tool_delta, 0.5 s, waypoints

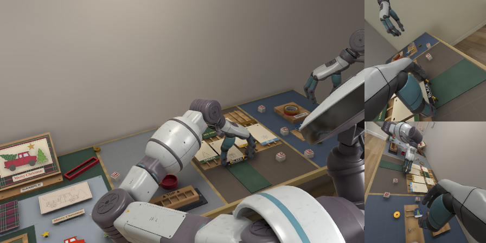R 514 657 1241, 0 100 0, -99 0 16, 39, tips 22 28 153, 33 88 154, 9 88 154. L 161 797 1071, 0 100 1, -91 1 -42, 90, tips 21 -3 154, 34 -113 155, 9 -113 154. Base. Camera 819, -3 51 86, 100 5 0

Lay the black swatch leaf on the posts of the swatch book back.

R501500500500500499501t500500500i500500500m500500500 L480503501500500500501t500500500i500500500m500500500 B500500500
